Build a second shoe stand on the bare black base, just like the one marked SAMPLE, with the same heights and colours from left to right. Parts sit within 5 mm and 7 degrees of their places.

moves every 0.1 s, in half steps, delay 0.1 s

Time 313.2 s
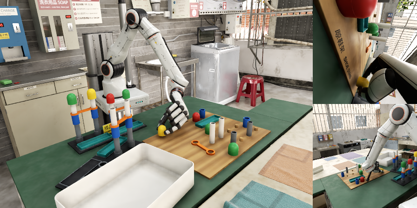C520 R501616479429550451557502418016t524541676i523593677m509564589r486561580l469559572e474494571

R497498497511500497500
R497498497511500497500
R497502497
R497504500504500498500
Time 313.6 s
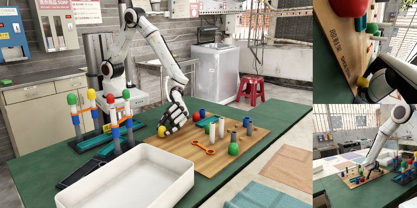C520 R501616479430555455557507418016t524541676i523593677m509564589r486561580l469559572e471493570

R499508501
R499506501
R497504500
hold
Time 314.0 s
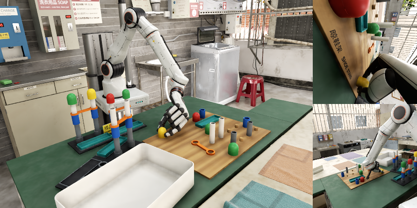C520 R501618479430556456557508419016t524541676i523593677m509564589r486561580l469559572e472494570

hold
Rt501512497i501488497
Rt501500500i500499500
Rt500499500i500501500
Rt500499500i500501500
Rt500499500i500502500
Rt500498500i500502500
Rt499489500i500509500m500498506r500500504l501498505
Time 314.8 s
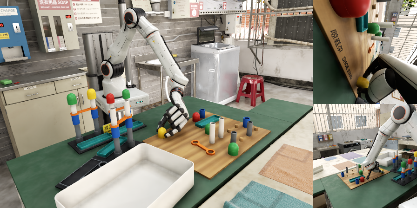C520 R501618479430556456557508419021t523538676i522596678m509564589r486561580l469559572e472494570

Rt499486500i500512500m500497510r500498505l500498505
Rt499490500m500498511r500495506l501498508
Ri499504500m500500509r500498507l501498506
Rr500499506l500500504
